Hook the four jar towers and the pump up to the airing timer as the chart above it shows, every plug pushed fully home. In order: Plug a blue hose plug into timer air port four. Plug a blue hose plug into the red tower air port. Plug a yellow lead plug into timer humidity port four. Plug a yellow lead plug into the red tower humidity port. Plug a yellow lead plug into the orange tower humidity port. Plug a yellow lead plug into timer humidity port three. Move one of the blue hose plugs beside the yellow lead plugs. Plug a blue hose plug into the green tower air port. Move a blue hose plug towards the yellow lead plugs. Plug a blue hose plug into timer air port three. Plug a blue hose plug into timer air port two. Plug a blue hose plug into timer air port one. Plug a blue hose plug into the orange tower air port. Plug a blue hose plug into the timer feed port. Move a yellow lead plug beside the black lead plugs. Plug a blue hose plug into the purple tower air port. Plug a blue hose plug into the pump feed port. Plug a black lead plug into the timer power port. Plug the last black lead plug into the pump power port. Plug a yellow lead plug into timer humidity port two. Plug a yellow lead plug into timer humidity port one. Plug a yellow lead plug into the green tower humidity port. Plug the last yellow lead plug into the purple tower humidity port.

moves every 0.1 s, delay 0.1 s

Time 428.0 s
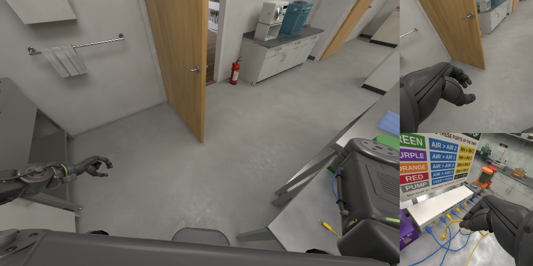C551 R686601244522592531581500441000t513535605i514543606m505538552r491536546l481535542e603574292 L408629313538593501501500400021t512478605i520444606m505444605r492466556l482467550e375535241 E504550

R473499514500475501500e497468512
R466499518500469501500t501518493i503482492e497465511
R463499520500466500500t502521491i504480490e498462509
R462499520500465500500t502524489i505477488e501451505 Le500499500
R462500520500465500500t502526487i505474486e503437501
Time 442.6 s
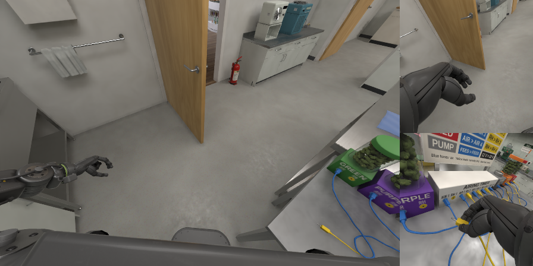C551 R682639255517593533588501453008t512528604i517549606m504549605r491535547l482535542e625532262 L407629313538593501501500400021t512478605i520444606m505444605r492466556l482467550e375536241 E504550

R538533489500538499500
R534540500500527500500
R530538510
R521527511
R512515508
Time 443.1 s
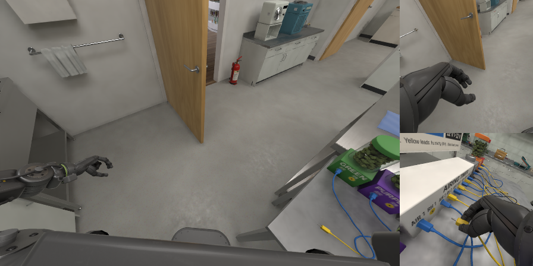C551 R697648250530593521558500419008t512528604i517549606m504549605r491535547l482535542e619558277 L407629313537593501501500400021t512478605i520444606m505444605r492466556l482467550e375535241 E504550

R504507503
Rt502527488r500501500
Rt500519492i501488495m500492496
hold
hold
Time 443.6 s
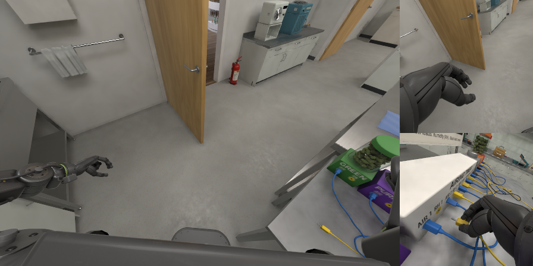C551 R701653253530593520555500417008t511528604i518549606m504549605r491536547l482535542e618566278 L407629313538593501501500400021t512478605i520444606m505444605r492466556l482467550e375536241 E504550

Rt503520493i498491497m500490496
hold
hold
hold
hold
